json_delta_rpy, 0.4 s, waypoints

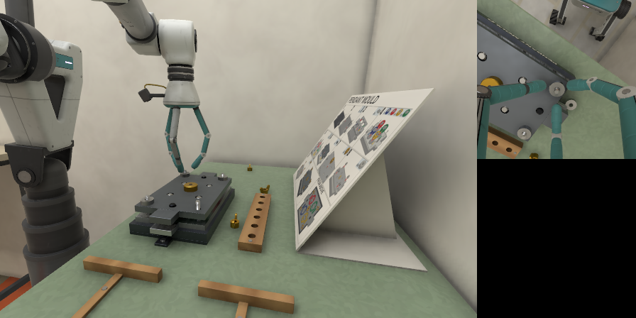R 416 -98 902, 0 0 -100, 19 98 0, 34, tips 0 -23 199, 20 12 199, -20 12 199. Base. Camera 518 -678 1066, 6 97 -24, 100 -6 2

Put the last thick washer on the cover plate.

{"arm": {"position": {"x": -0.4, "y": 0.4, "z": 9.6}, "rotation": {"roll": 0.0, "pitch": 0.1, "yaw": 0.0}, "thumb": {"thumb_x": 0.0, "thumb_y": 0.6, "thumb_z": -0.5}, "index": {"index_x": -0.5, "index_y": -0.4, "index_z": -0.4}, "middle": {"middle_x": 0.3, "middle_y": -0.4, "middle_z": -0.1}}, "base": {"forward": 0.0, "left": -0.2, "turn_left": 0.0}}
